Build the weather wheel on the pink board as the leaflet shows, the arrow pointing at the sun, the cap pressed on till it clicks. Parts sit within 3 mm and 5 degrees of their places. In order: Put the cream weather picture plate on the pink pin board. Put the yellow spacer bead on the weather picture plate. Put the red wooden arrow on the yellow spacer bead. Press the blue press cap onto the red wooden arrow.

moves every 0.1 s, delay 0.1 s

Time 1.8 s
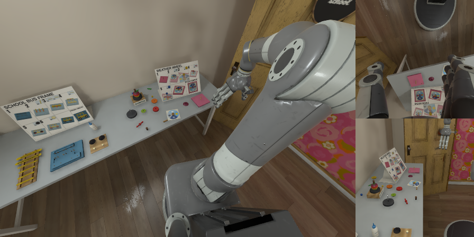C554 R578629376500600500402500482152t500408676i530590678m500590678r470590678e550526288

hold
B503500502
B512500508
B525500515
B536501522
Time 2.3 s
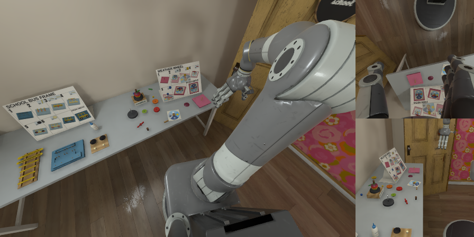C554 R578629376500600500402500482152t500408676i530590678m500590678r470590678e549526289

B545501528
R499500501 B553502532
B559502536
B562502537
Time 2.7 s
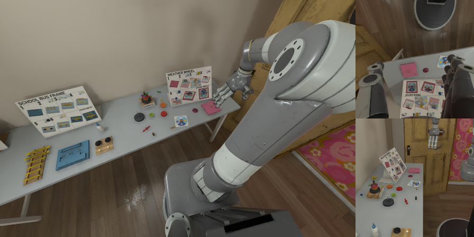C554 R578629376500600500402500482152t500408676i530590678m500590678r470590678e551526285

B563502538
B561502537
B557502534
B550502531
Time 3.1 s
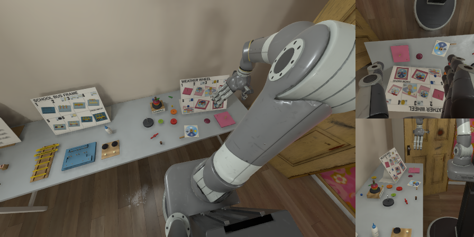C554 R578629376500600500402500482152t500408676i530590678m500590678r470590678e551526284

B542501525
B531501517
B519500512
R501499497 B508500505
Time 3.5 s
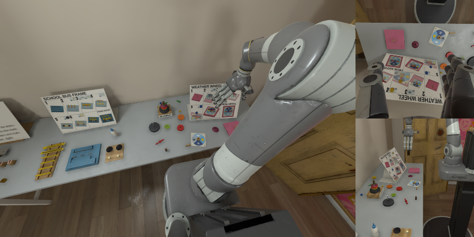C554 R578629376500600500402500482152t500408676i530590678m500590678r470590678e550526286

hold
hold
hold
hold
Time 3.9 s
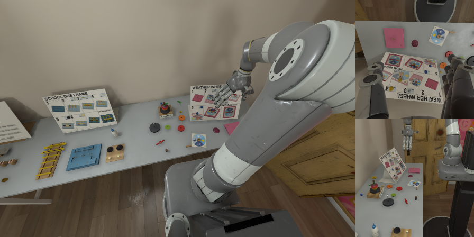C554 R578629376500600500402500482152t500408676i530590678m500590678r470590678e550526288

Ri500502499r500502499
Ri500511495r500511495
Ri500517491r500517491
Ri500523487r500523487
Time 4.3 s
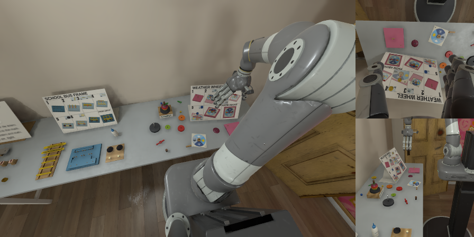C554 R578629376500600500402500482152t500408676i530596676m500590678r470596676e550526288

Ri500521487r500521487
Ri500518487r500518487
Ri500511491r500511491
hold
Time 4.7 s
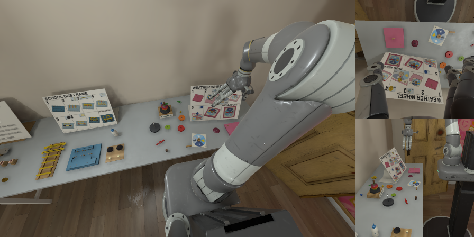C554 R578629376500600500402500482152t500407676i530620661m500590678r470620661e550526288

hold
R499501499t500509500m500492500
R498503498t500512500m500488500
R495507497t500511500m500489500
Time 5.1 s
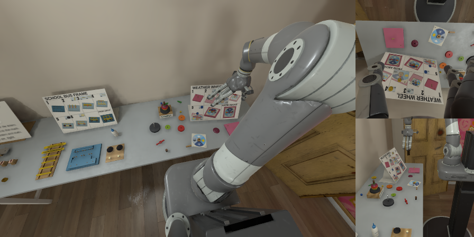C554 R578630376500600500402500482150t500412677i530624657m500585679r470624657e550526288

R492512494t500509499m500490499
R487520490500503500500t500508499m500489499
R482526488500509500500t500507500m500489500
R478533485500518500500t500507500m500488500
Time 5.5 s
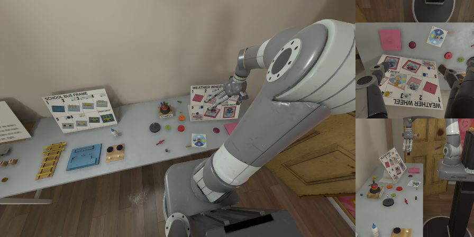C554 R573637373500600500401500486123t500424676i530624657m500571678r470624657e548525287

R475538482500526500500t500507500m500487500
R474540480500530500500t500507500m500488500
R473540480501531500500t500508499m500488500
R473541481501531500500t500508500m500488499
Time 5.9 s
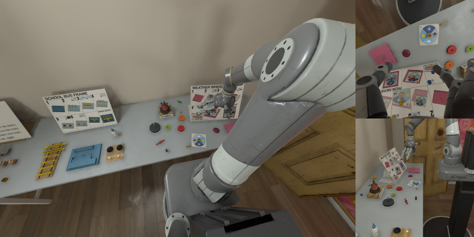C554 R562654365500600499404500526102t500431676i530624657m500556678r470624657e546525288

R473540481500530500500t500509500m500488495
R475539482500529500500t500509500m500488489
R476538483501528500500t500510500m500487484
R477538484501528501500t500510499m500496492
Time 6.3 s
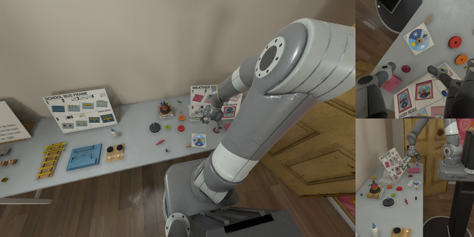C554 R551672356501600499426501567076t500440676i530624657m500540670r470624657e546526293

R480538485500527501500t500510499m500497492
R483539487500526500500t500511493m500498497
R487537491501521500500t500512488m500497497
R491533494501515500500t500513484
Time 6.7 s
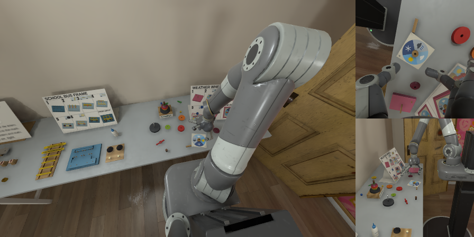C554 R542690350500600499459501591058t500453673i530624657m500534661r470624657e547531305

R495525496500508500500t500510493i500499501m500495498r500499501
R499518499500503500500t500508502i500495505m500487495r500494505
R500510500t500498502i500501500m500501500r500501500
R500505500t500499495i500501499
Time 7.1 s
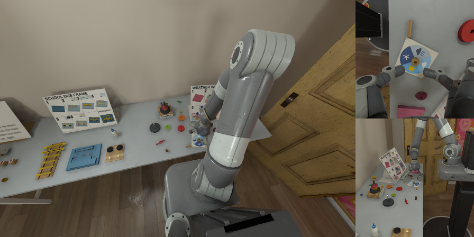C554 R540700349500600499469501595038t500465664i530623659m500527658r470622659e545537318

Rt500500495m500504501r500503498
Rt500500495i500502498m500503501r500501499
hold
Ri500504496
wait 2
R500503501t500503500i500503497m500495500
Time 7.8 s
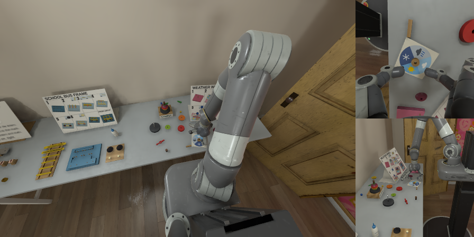C554 R540701349500600500469500595045t500465658i530622660m500533660r470624657e545538319

R500507502501501500500i500503497
R500511502t500505500m500495500
R500514502t500506500m500495500
R500514502m500495500
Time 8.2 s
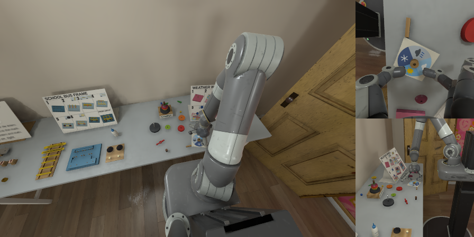C554 R540704350500600500470500595037t500468658i530621660m500528660r470624657e544540322

R500514501t500504500m500495500
R500511500t500503500m500495500
R500508500t500503500m500495500
R500505500t500503500m500495500
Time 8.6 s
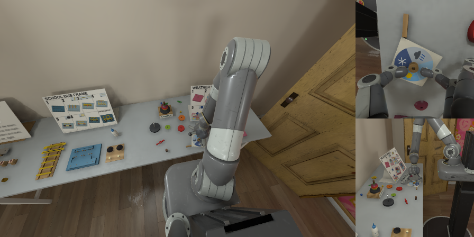C554 R540710350500600500470500595026t500472658i530621660m500522660r470624657e543544329

Rt500504500m500495500
R500501500t500504500m500495500
Rt500504500m500495500
Rt500499500m500499500
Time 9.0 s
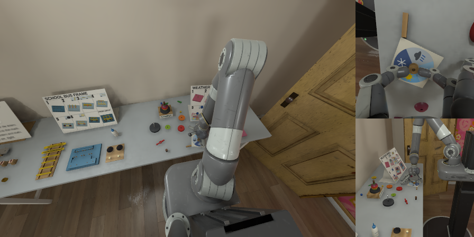C554 R540711351500600500470500595018t500476659i530621660m500517661r470624657e542545330

Rt500501498i500503497m500497498r500499501
Rt500502498i500500499m500495497r500494505
R500500500t500504498i500498501m500494497r500493506
Ri500499501m500495499r500492506
R500498500i500501500m500495498r500492506
R500496500i500501499m500494498r500492506
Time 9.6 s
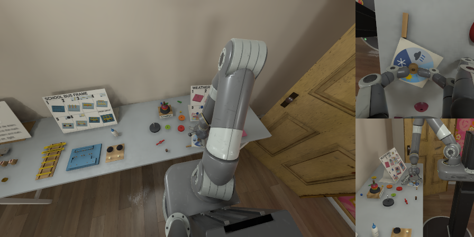C554 R540711351500600500470500595016t500476658i530616665m500516660r470617663e542545330

R500490500t500505498i500498501m500493497r500493505
R500484500500501500500t500506498i500494504m500492497r500492505
R504477501500505500500i500492505m500491496r500493504
R509472502500510500500t500507497i500492505m500490495r500492504
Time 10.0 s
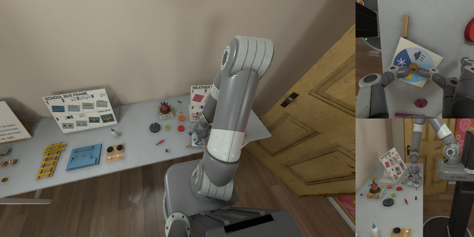C554 R541705351500600501471499596016t500476658i530613666m500516660r470608670e544540323

R517473504500521500500i500492505m500489494r500492504
R525477506499531500500t500508496i500492505r500492504
R530482508499536500500i500492505r500494503e511493484
R533487509500537500500i500493504r500496502e510497491
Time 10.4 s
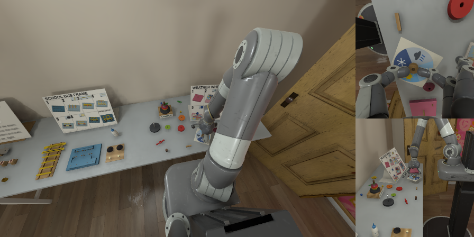C554 R548695352501600500501500600016t500477658i530605672m500516660r470600674e546535314

R534492509500537500500e507500497
R534494510500537500500e506502501
R534496509500537500500
R535497509500537500500
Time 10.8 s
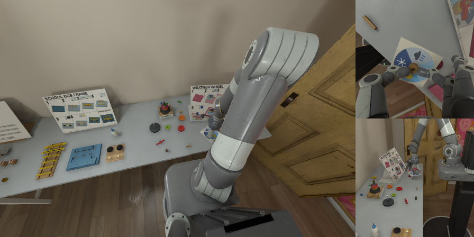C554 R563691356500600500556500583016t500477658i530598675m500516661r470596675e550534312

R535498509500536500500i500499500r500498501
R534498509500536499500
R534497509500537499500
R534497509500537500500i500498501
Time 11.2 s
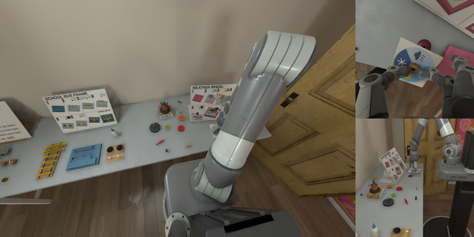C554 R580690361500600499595500532016t500477658i530597676m500516661r470595676e553537316

R535497509500536500500
R535497509500536499500
R534497509501536499500
R534499509501536499500
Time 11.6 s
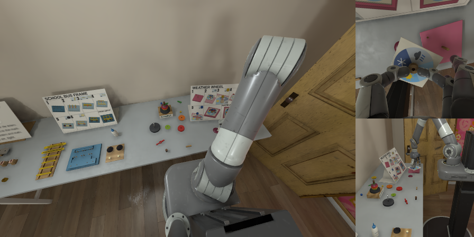C554 R594688364499600499598500482016t500477658i530595676m500516661r470594676e555540320

R535500509500537499500
R535502509500536499500
R532506508500529499500
R527509506500520500500e514516512
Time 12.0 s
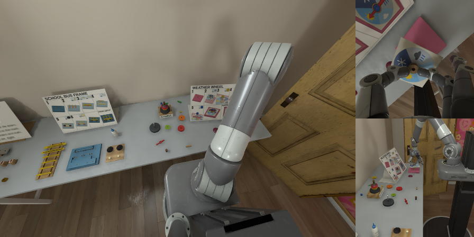C554 R609688368500600500573500431016t500477658i530595676m500516661r470594676e557546327

R518512504501511500500
R509514502501504499500
R502510501
R499506501
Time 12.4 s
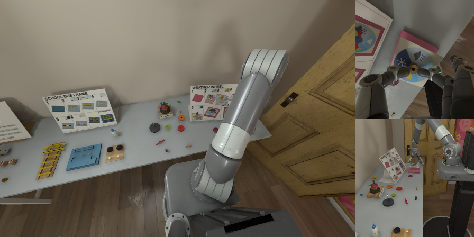C554 R618694370500600500557500418016t500477658i530595676m500516661r470594676e562552331

hold
hold
hold
hold
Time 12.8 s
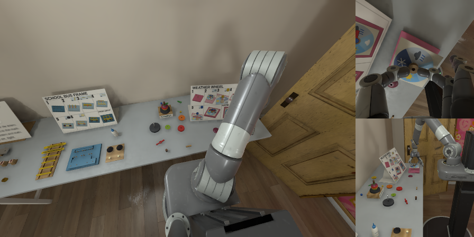C554 R618695370500600500557500418016t500477658i530595676m500516661r470594676e563553332

hold
hold
R499501501
R499502502
R500504501
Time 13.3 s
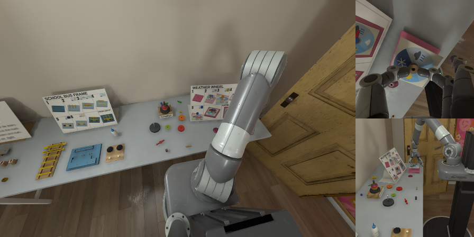C554 R618696371500600500557500418016t500477658i530595676m500516661r470594676e563553332

R500505500
R500505500
R500505500
R500505500
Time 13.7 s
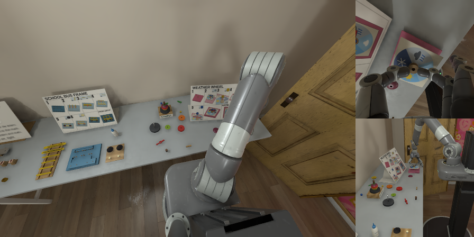C554 R618698371500600500557500418016t500477658i530595676m500516661r470594676e563554333

R500505500
R500505500
R500505499
R500505499
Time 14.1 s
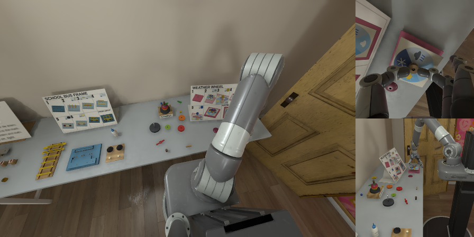C554 R618700371500600500557500418016t500477658i530595676m500516661r470594676e564556334

R500505500
R500505500
R500505500
R500505500
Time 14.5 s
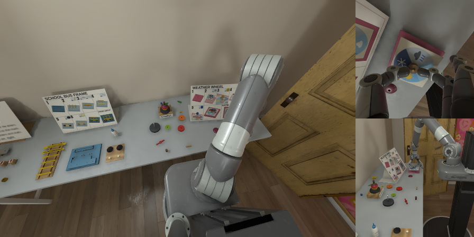C554 R618702371500600500557500418016t500477658i530595676m500516661r470594676e565557335

R499505500
R499505500
R500505499
R500505499
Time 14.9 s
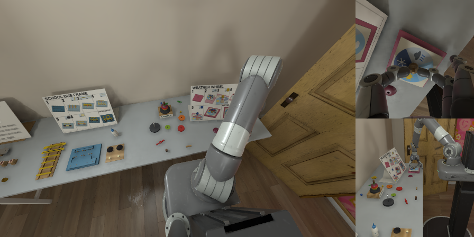C554 R618705371500600500557500418016t500477658i530595676m500516661r470594676e566559336

R500505500
R500505500
R500503500
R500501500
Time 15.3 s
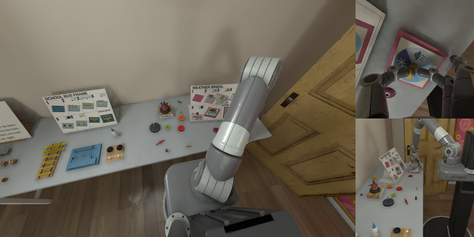C554 R618707371500600500557500418016t500477658i530595676m500516660r470594676e567560337

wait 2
Rt500504499m500494497
Rt500499500m500499500
Rt500498500m500502500
Rt500497500m500503500
Rt500496500m500505500
Rt500490500i500513493m500513500r500514493
Rt500492499i500517491m500512499r500517491
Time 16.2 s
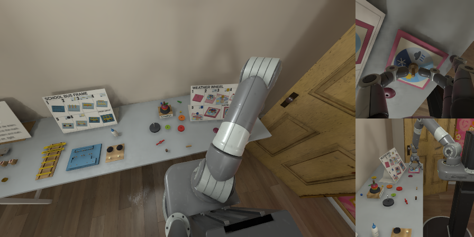C554 R618707371500600500557500418022t500473659i530595676m500519661r470595676e567560337

Rt500495500i500517490r500517490
Rt500498500i500515489m500504500r500516489
Ri500511491r500514490
Ri500511491r500511492
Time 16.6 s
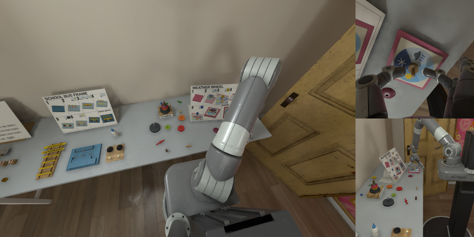C554 R618707371500600500557500418040t500467658i530615664m500530660r470616664e567560337

hold
Rr500502498
hold
Ri500501499r500502498
Rr500503497
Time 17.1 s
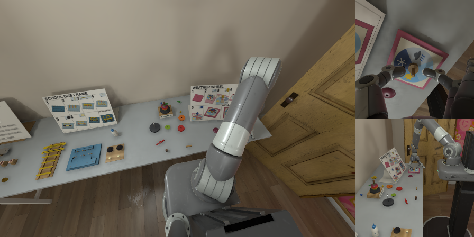C554 R618707371500600500557500418040t500467658i530624657m500530660r470622660e567560337

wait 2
R500498500499499500500r500504496
R499495500499498500500
R498492500500496500500
R497485501500493500500
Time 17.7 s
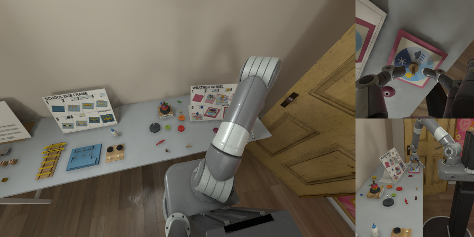C554 R617706371500600499559499419040t500467658i530625657m500530660r470622659e566560336

R495475502499489500500
R492466503498484500500
R488460504498480499500
R483457505498478499500
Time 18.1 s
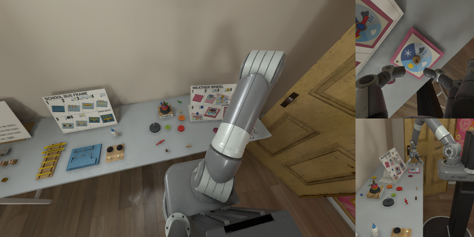C554 R615693372501600498574498433040t500467658i530625657m500530660r470622659e562553332

R478457507498476499500
R474460509498475499500
R469464512498475499500
R464469513498476499500
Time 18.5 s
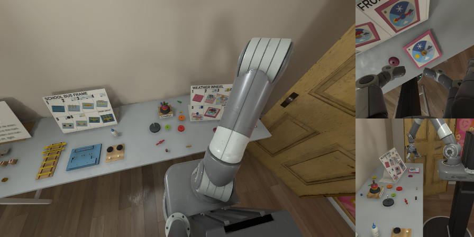C554 R604675375504600498593495465040t500467658i530625657m500530660r470622659e553542323

R462472513498476499500
R460473513499476499500
R459476514499477499500
R458478514499477499500
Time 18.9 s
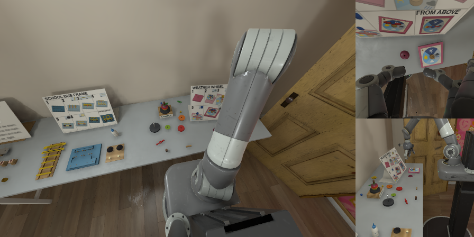C554 R587662381508600499600492502040t500467658i530625657m500530660r470622659e544535315

R456479515499477499500
R456480515499477499500
R456482515499477499500
R455483516500477499500
